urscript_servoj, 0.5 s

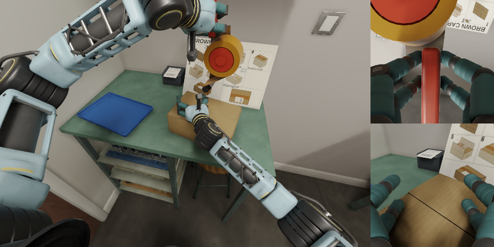R joints 45 0 -62 79 -21 -36 150, 618 166 130, 84 52 -12, 53 -85 0, 77, tips 19 -47 131, 19 47 131, -19 48 131, -19 -48 131. L joints 99 43 -67 108 50 -71 -25, 606 107 407, 91 -22 -34, 17 97 -19, 15, tips 19 14 130, 19 -17 131, -19 -16 131, -19 14 130. Torso joints 661. Base. Head 18 46. Camera 130 27 513, 66 22 -72, 31 -95 0
servoj([0.7932, -0.0044, -1.0839, 1.3852, -0.3668, -0.6213, 2.6113]) # right
rq_move(79) # right
set_thumb([0.019, -0.047, 0.131]) # right
set_index([0.019, 0.047, 0.131]) # right
set_middle([-0.019, 0.048, 0.131]) # right
set_ring([-0.019, -0.048, 0.131]) # right
servoj([1.7322, 0.7423, -1.1713, 1.8811, 0.8792, -1.2381, -0.4407]) # left
rq_move(222) # left
set_thumb([0.019, 0.014, 0.130]) # left
set_index([0.019, -0.017, 0.131]) # left
set_middle([-0.019, -0.016, 0.131]) # left
set_ring([-0.019, 0.014, 0.130]) # left
set_torso([0.661])
set_base([0.000, 0.000, 0.0000])
set_head([0.3172, 0.7947])

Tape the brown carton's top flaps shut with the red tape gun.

servoj([0.7928, -0.0044, -1.0862, 1.3819, -0.3629, -0.6244, 2.6097]) # right
rq_move(78) # right
set_middle([-0.019, 0.055, 0.130]) # right
set_ring([-0.019, -0.057, 0.130]) # right
servoj([1.8657, 0.1923, -1.3401, 1.6452, 0.7169, -1.4554, -0.3051]) # left
rq_move(255) # left
set_thumb([0.019, -0.015, 0.114]) # left
set_index([0.018, 0.028, 0.095]) # left
set_middle([-0.020, 0.028, 0.095]) # left
set_ring([-0.020, -0.028, 0.097]) # left
